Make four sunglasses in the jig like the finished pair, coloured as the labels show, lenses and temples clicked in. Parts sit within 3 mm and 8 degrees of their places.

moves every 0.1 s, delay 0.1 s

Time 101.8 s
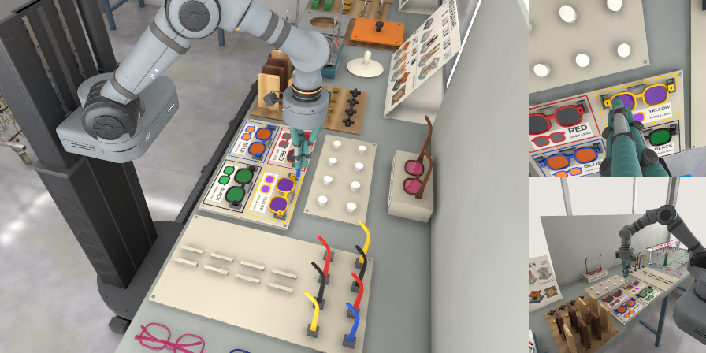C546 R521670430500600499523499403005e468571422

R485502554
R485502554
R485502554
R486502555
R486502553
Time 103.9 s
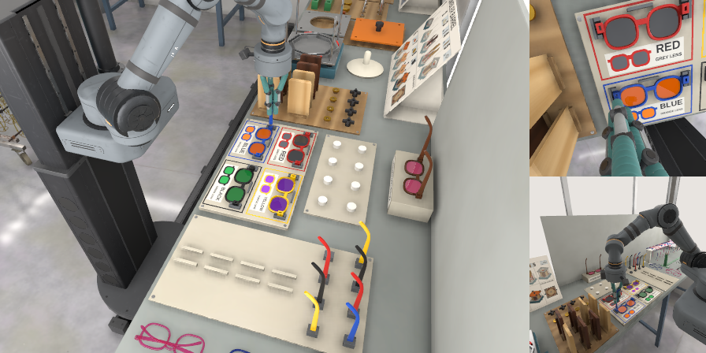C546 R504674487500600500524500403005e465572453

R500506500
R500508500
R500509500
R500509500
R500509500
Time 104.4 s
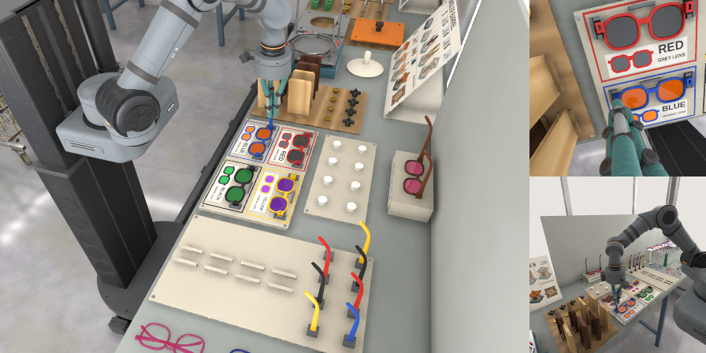C546 R504677487500600500524500403005e466573453

hold
hold
R500505500
R500501500500500500510
hold
hold
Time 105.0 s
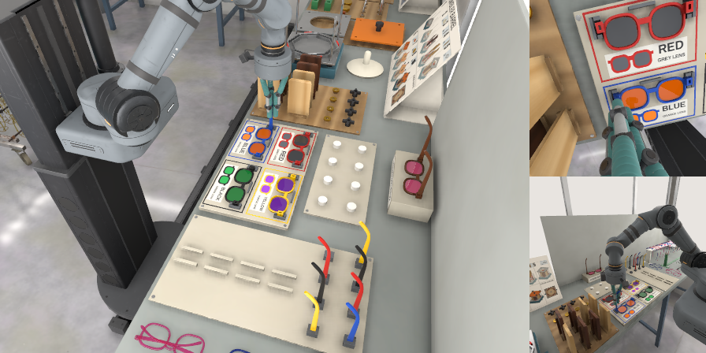C546 R504677487500600500524500403006e466573453

hold
R500498499
R500491500
R500482500
R500467500
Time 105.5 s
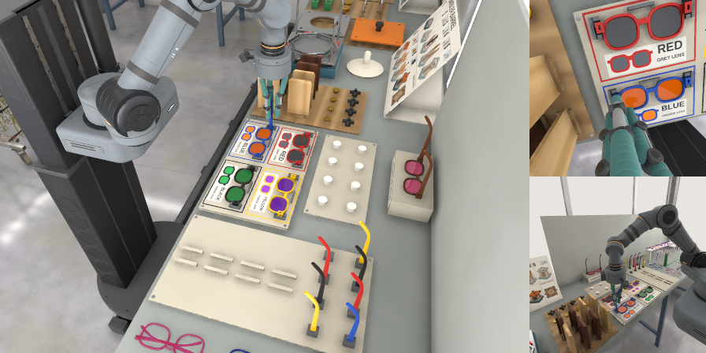C546 R504675487500600500524500403016e465572453

R500455500
R501451497
R502456491
R505469477
R508484461
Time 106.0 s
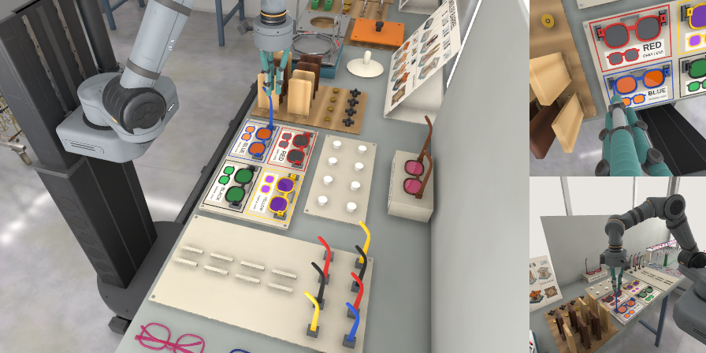C546 R504653485500600500524500403016e461564448

R510495451
R511499447
R511500447499500500500
R512500447
R511501447
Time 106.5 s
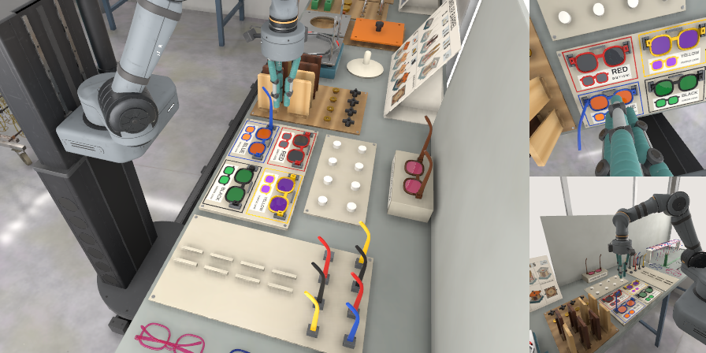C546 R510649460500600500524500403016e458561435

R511501446
R511501447e501506477
R511501448
R510500447
R511500447499500499500
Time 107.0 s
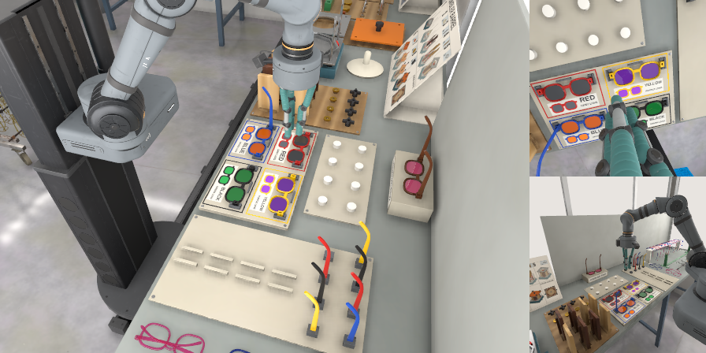C546 R516649431500600500524500403016e459563422

R511501447
R511501448
R511501447
R511500447
R511500448
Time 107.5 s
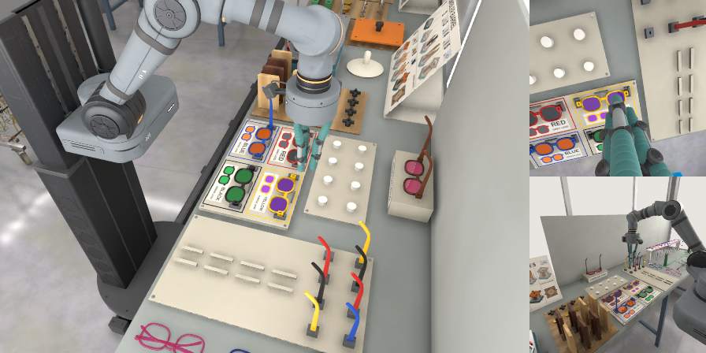C546 R522649401501600500524500403016e464567409

R512501448
R512501447
R511501448
R510501453
R509500459
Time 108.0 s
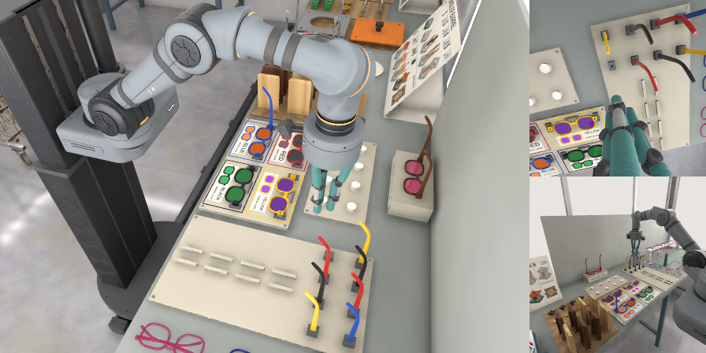C546 R529650373501600501524501403016e474576396

R506500471
R504500481
R502499490
R502499495
hold
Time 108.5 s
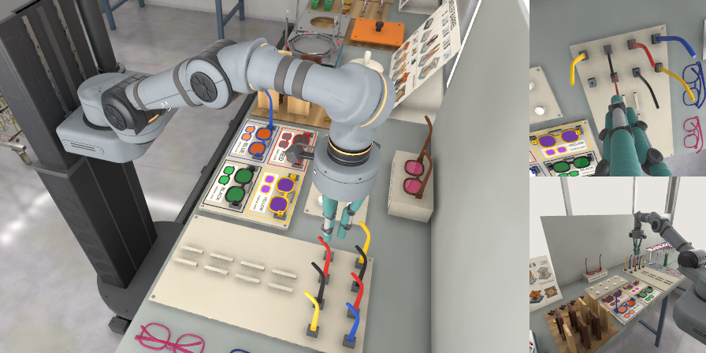C546 R532650358501600500524500403016e481586389

R500500500499501500500
R500500500
hold
R500502500
R501508500
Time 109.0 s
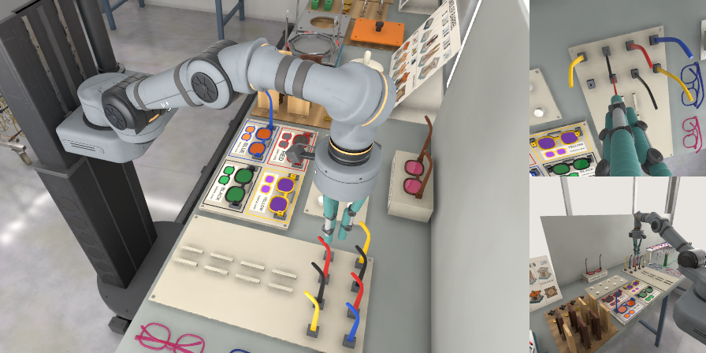C546 R532650358501600499523499403016e482586389

R502517499
R502532499e496507495
R502543500e494510494
R501545499e495513494
R501539500
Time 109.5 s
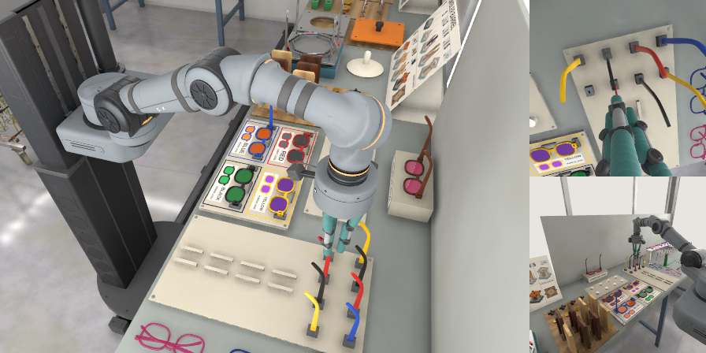C546 R533663358501600499523499403016e481589387

R501528500500500499500
R501517500
R500508500
R500504500
hold
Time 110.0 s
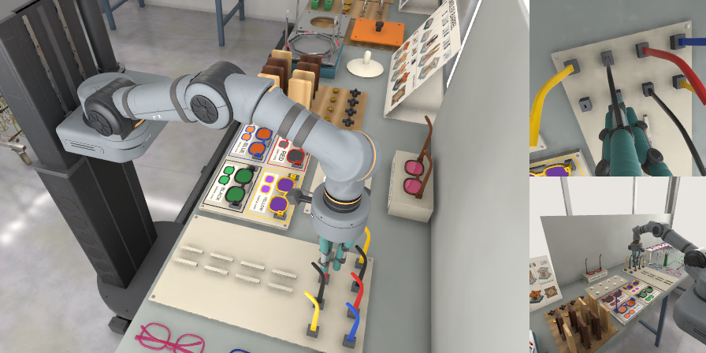C546 R533677358501600499523499403016e480594386

hold
hold
R500499500500500500484
hold
R500500500
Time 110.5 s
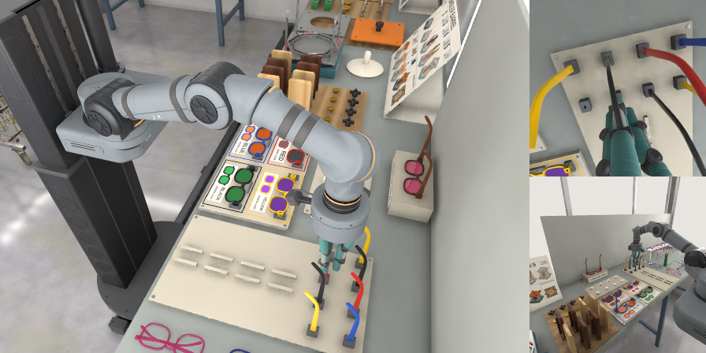C546 R533677358502600499523499403012e480594385

hold
hold
hold
hold
hold
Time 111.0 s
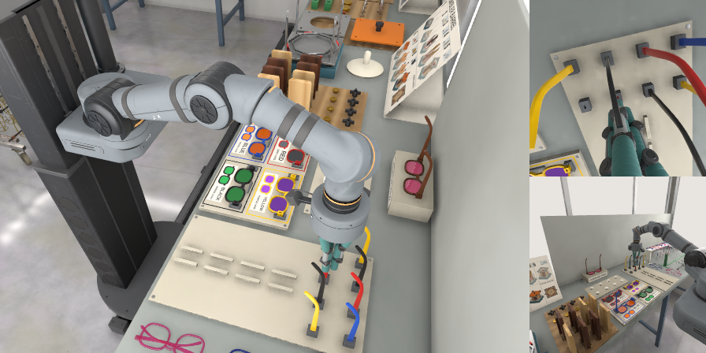C546 R533677358501600499523499403005e480594385

R500496500
R500488500
R500482506
R499481516
R497486530
R495494543
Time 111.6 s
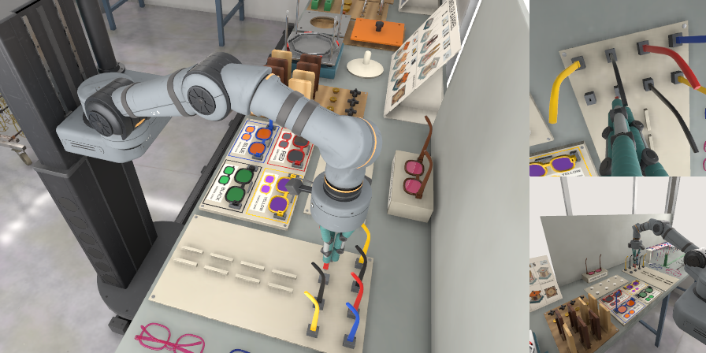C546 R533670361502600499523499403005e479589388

R495500552
R495502554501500501500
R495503554e493492524
R495503554e493492525
R494503553e494492525
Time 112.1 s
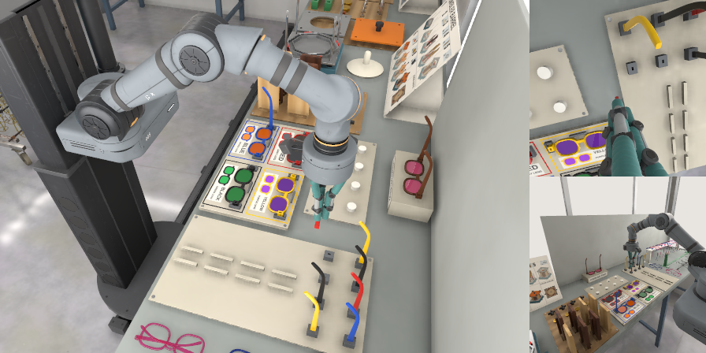C546 R530670388501600499523499403005e474580401

R495503554
R495503553
R495503554
R495502554
R495502553501500501500
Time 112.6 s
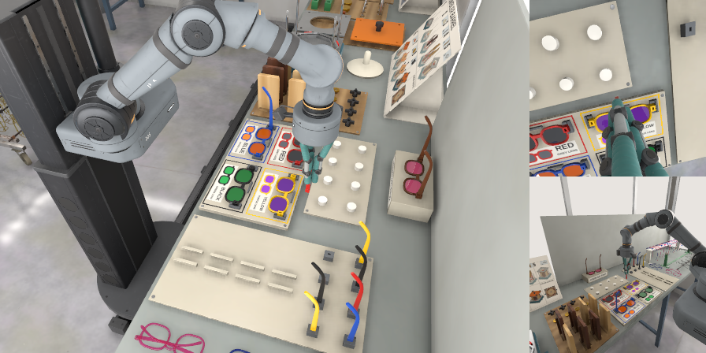C546 R527671417501600499523499403005e471576416

R496502550
R496503545
R496502535
R497501523
R499500514
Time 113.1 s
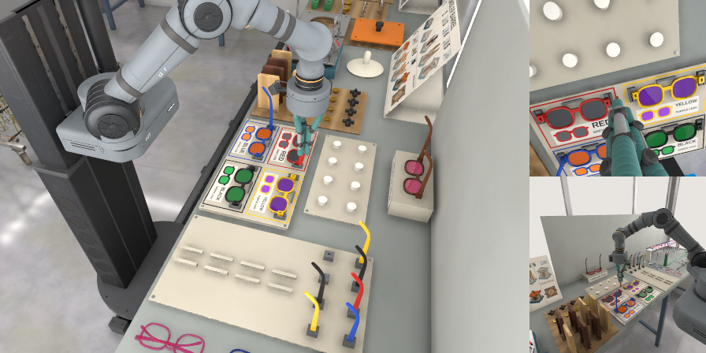C546 R524673443500600499523499403005e472575429

R500500506
R500500502
hold
hold
R499501501500500499500
R497501501500499497500
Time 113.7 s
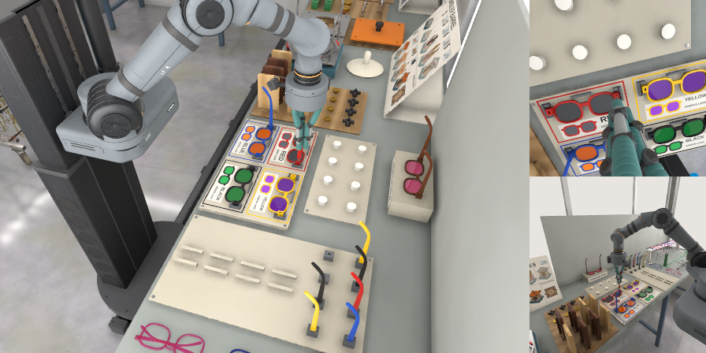C546 R524673447500600500523500403005e472575431

R497501501
R499502500
R501503500
R501503500
R500503500
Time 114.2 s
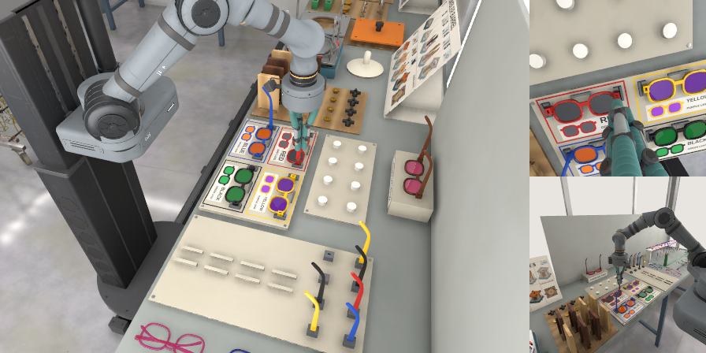C546 R523674447503600500524499403005e470574431

R499504500
R500506500
R500508500
R500509500
R500509500
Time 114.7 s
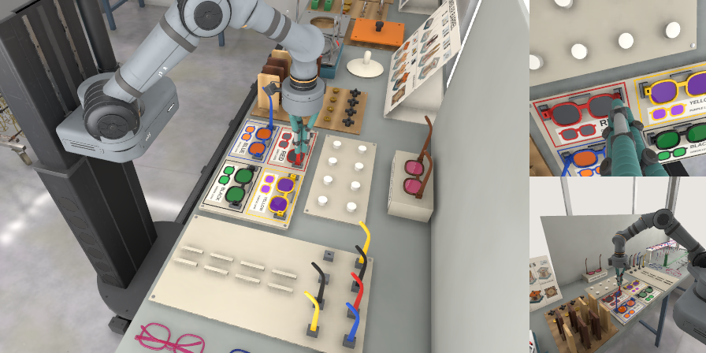C546 R523676447503600500524499403005e471576431

R500510500
hold
R500510500499500500500
hold
hold
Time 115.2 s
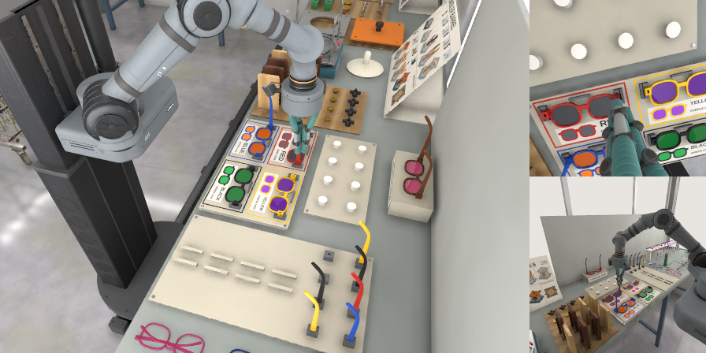C546 R523676447503600500524499403005e471576431

R500505500e498504500
R500501500500500500510
R500500500
hold
hold
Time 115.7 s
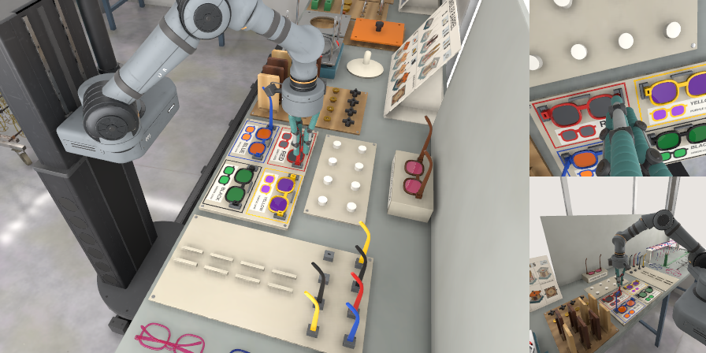C546 R523677447503600500524499403016e471576431

R500499500
R500493500
R500483500
R500468500
R500457499
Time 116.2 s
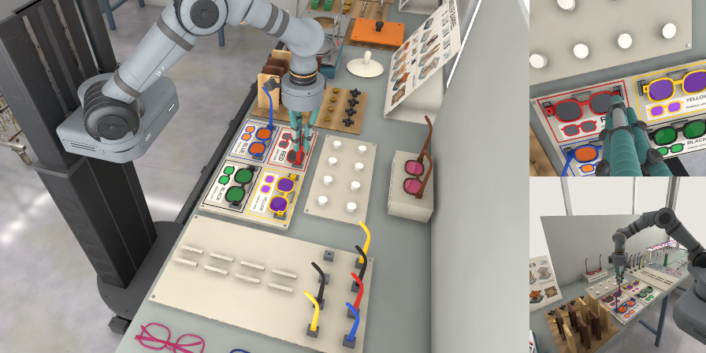C546 R523671447503600500524499403016e469575431

R501452497
R501455493499500501500
R500468480
R501483465
R502493452
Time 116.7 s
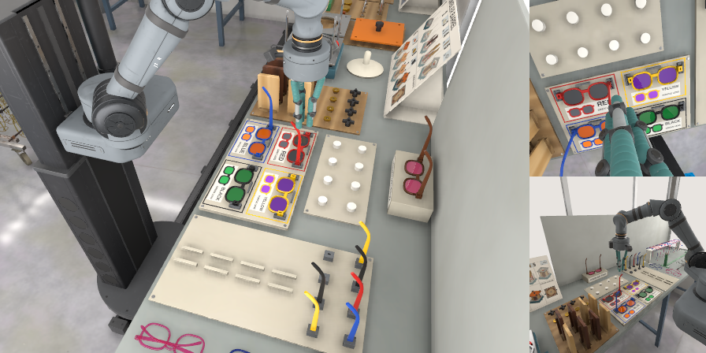C546 R523650441503600499524498403016e465566428

R502499448500500499500
R501501447
R501500447
R501500448e499506476
R501501448499500499500e500507476
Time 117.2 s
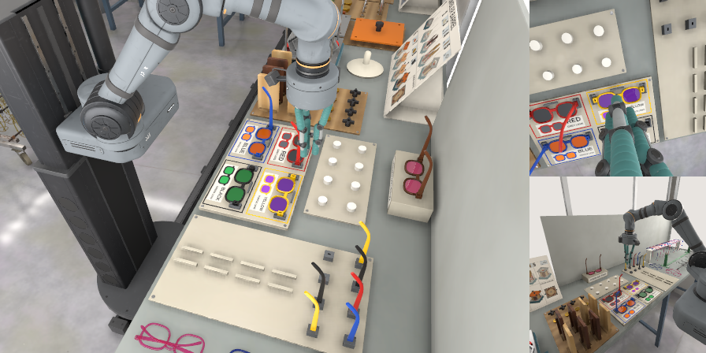C546 R524649413504600500524499403016e463566415

R501501447e501507476
R502501448e503508477
R502501448e505508477
R502501448499501499500e506510476
R501501447e507512475
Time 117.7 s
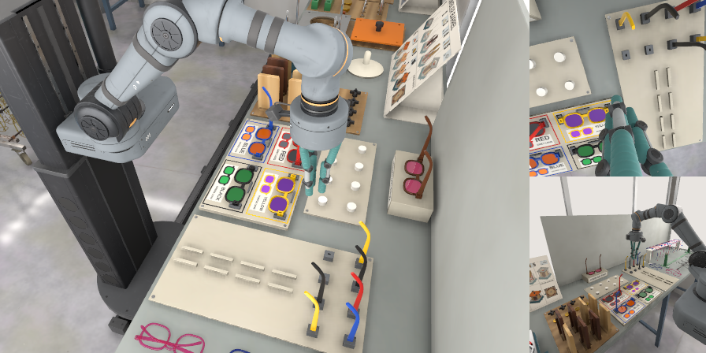C546 R525649384505600500524498403016e465570402

R501501446e508514475
R502501447e510517475
R502501450e512520475
R501500454498500499500e512521477
R501500461e512521480
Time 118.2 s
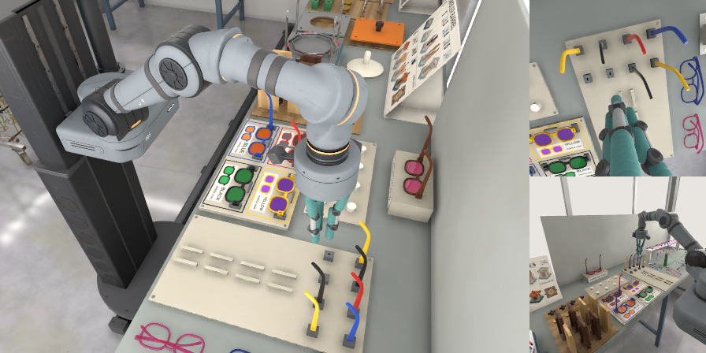C546 R526649355506600499523498403016e470579387

R501500472e511517486
R501500483
R501500491
hold
R500500498
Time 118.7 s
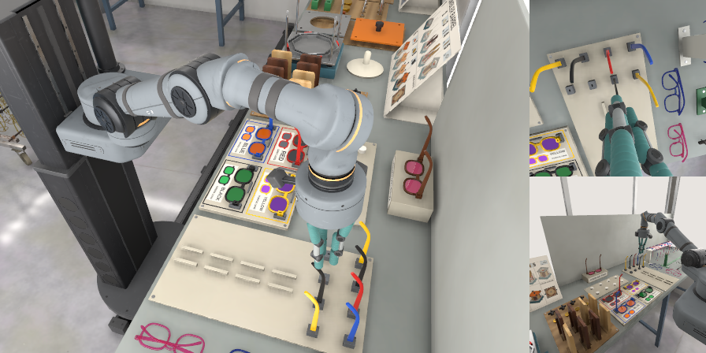C546 R526649344507600498524497403016e475588381

R500500499
hold
hold
R502508500
R503518499
R504533499
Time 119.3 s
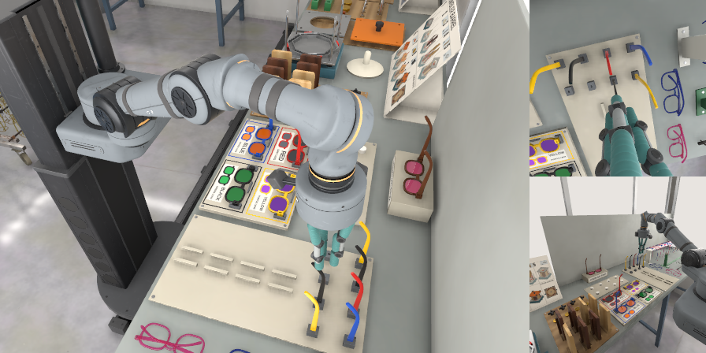C546 R527651344507600498524496403016e475588380

R504544499
R504546499
R504540499
R503528500
R501517500
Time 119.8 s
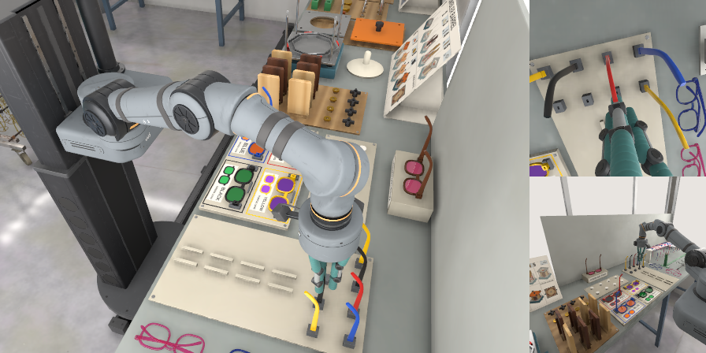C546 R528672344506600498523497403016e475594378

R500508500
R500504499
hold
hold
R500499500500500500484
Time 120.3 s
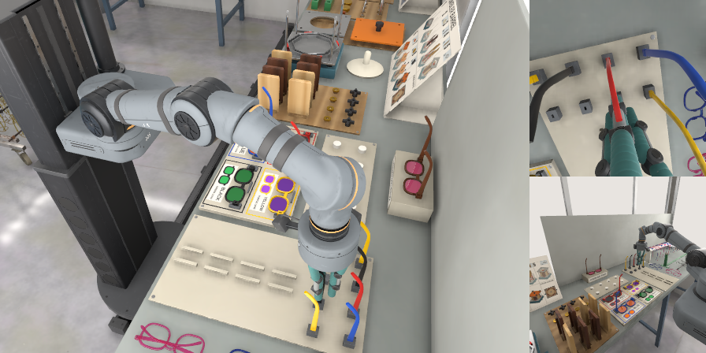C546 R529677343507600498523496403016e475596378

hold
hold
hold
hold
hold
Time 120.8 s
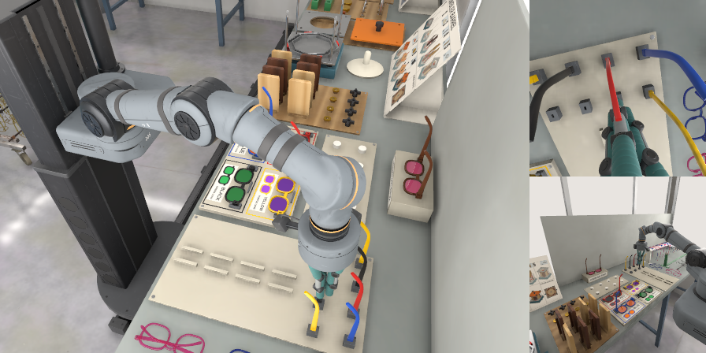C546 R529677343506600498523496403006e475596378

R500499500
R500491501
R499483502
R493479511502500502500
R485480521504500505500
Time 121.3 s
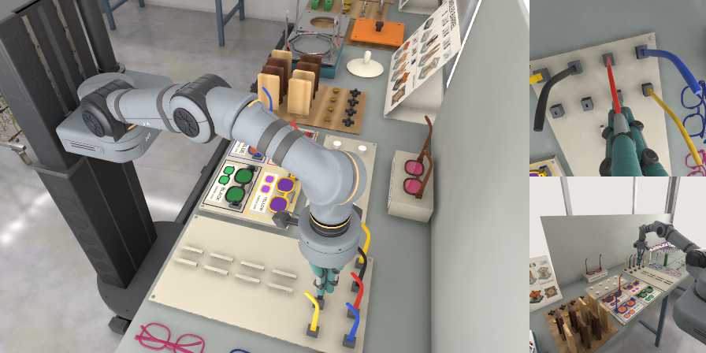C546 R529673344507600498523496403005e475594378

R476487533505500507500e488482511
R469495542506500507500
R466500545505500505500
R467502546
R468503547
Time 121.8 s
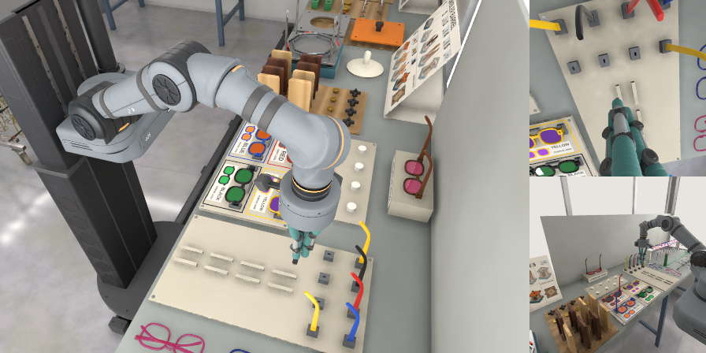C546 R515667362498600505523506403005e466582385

R468503546
R467503546
R468503545
R468504546500500500500
R469505545499500498500
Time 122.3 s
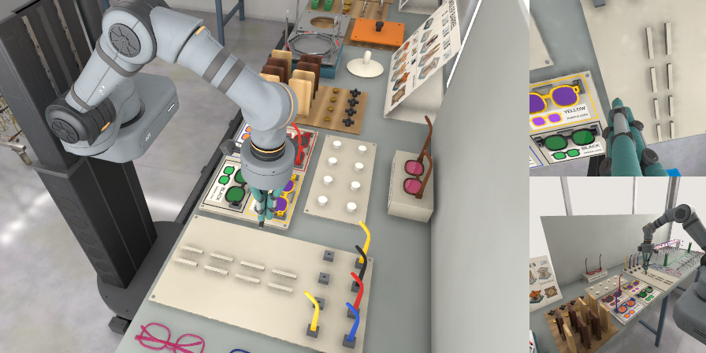C546 R498669387497600505523506403005e449569398

R472505542497500496500
R475506536496500495500
R482505526497500495500
R489503516499500497500
R495502508500500499500
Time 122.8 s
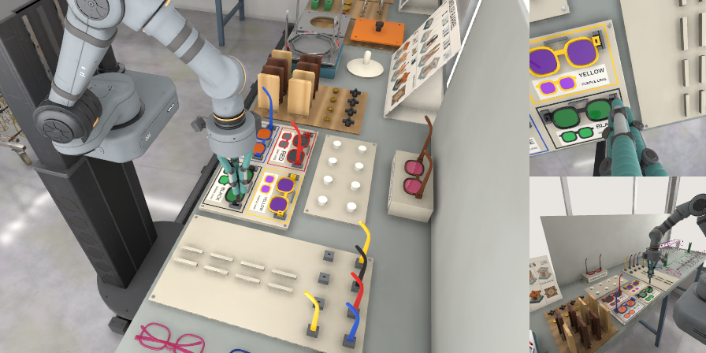C546 R483672407506600498523497403005e433561410

R498501504
R499500501500500500500
R500500500e497503501
hold
R500500500
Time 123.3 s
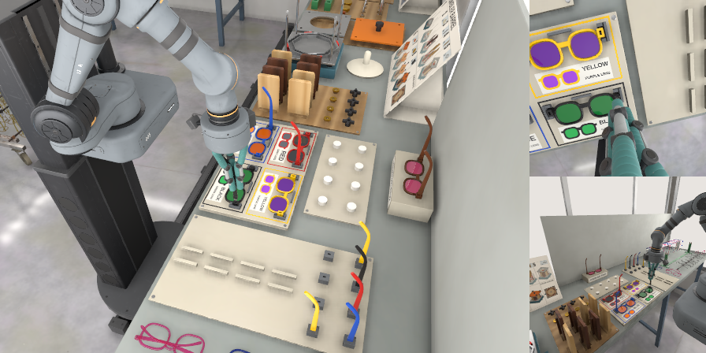C546 R482672410506600498523497403005e431561412

hold
R499501501500500499500
R498501502499501498500
R499501501
R500502500500500500500
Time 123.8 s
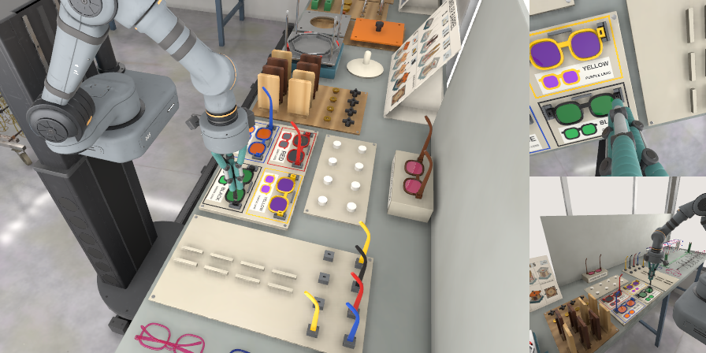C546 R481673410508600498522496403005e430561412

R500503500
R500503500
R499503500
R500504500
R500506500
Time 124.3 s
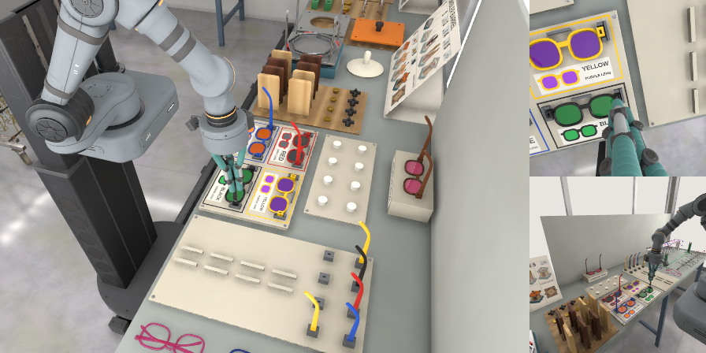C546 R481674410508600498522496403005e431562412

R500508500
R500508500
R500507500
hold
R500507500
